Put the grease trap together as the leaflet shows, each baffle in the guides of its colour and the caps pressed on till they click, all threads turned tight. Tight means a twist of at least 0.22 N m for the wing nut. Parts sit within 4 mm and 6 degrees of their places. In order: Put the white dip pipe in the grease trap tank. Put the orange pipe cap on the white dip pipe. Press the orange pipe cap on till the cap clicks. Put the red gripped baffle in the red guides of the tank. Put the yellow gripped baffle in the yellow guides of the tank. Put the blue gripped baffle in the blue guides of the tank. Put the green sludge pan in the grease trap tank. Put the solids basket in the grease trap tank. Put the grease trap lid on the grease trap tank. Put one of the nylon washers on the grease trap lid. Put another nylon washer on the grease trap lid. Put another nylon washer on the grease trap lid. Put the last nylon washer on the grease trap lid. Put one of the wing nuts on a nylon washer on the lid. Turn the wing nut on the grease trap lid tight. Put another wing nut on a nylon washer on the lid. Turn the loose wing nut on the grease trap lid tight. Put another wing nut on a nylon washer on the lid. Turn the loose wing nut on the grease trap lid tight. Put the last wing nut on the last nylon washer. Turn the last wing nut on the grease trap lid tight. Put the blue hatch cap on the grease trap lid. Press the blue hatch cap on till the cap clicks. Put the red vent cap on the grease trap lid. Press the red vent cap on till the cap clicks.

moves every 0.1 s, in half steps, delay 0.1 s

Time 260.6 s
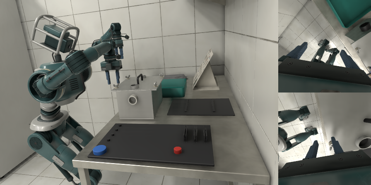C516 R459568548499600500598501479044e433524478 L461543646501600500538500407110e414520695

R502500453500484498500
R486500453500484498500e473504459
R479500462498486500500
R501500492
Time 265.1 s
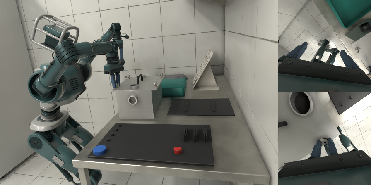C516 R462570541499600500440500420023e425513476 L461543646501600500538500407110e414520695

R502446498500502500540
R502420484500510500540
R504420463500522500540
R506462431500530500537
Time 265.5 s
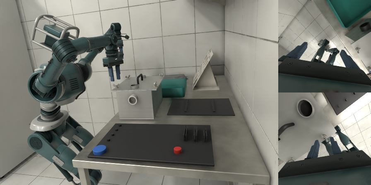C516 R463556537499600500434500425046e421509475 L461543646501600500538500407110e414520695

R509518404500534500500
R507554388500534500500
R503560389500534500500e453540431
R497562392498534500500e450540437
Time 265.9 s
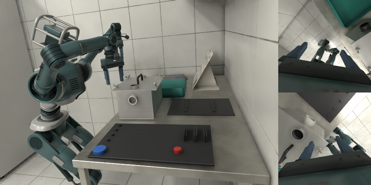C516 R464562519499600501419500441074e415514465 L461543645500600500538500407110e414520695

R493562392498534500500e446544440
R487562393500532500500e445550442
R485560391500534500500e441552447
R483560391498534500500
